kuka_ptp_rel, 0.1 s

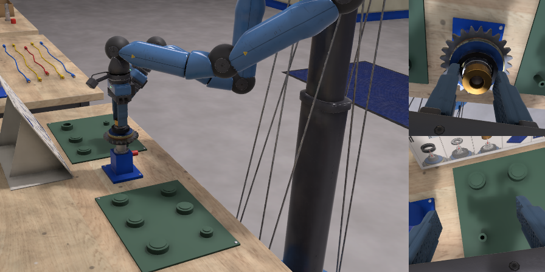R joints 32 -6 122 19 -80 154, 481 -381 180, 65 -3 -76, -5 -100 -1, 94. L joints -41 49 50 0 -98 -144, 543 -193 184, 0 0 -100, -9 -100 0, 44. Torso joints 801. Base. Camera 1062 1208 782, -46 -79 -40, -87 49 3

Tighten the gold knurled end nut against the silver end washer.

L: PTP_REL {A1 0.00, A2 0.06, A3 -0.07, A4 -0.01, A5 -0.01, A6 12.84}
